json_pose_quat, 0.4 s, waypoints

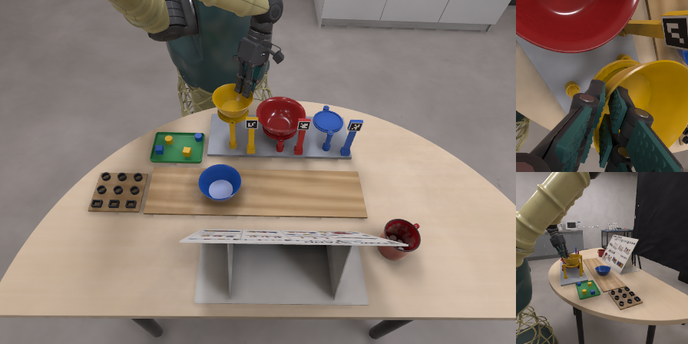R 415 -64 169, 19 -33 -93, 44 -81 38, 7. Camera 1148 -331 827, -53 24 -81, 36 93 4
{"arm": {"position": [0.415, -0.064, 0.169], "rotation": [0.185, 0.951, 0.242, 0.051], "gripper": 0.007}}

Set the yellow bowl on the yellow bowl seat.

{"arm": {"position": [0.415, -0.064, 0.159], "rotation": [0.185, 0.951, 0.242, 0.053], "gripper": 0.038}}
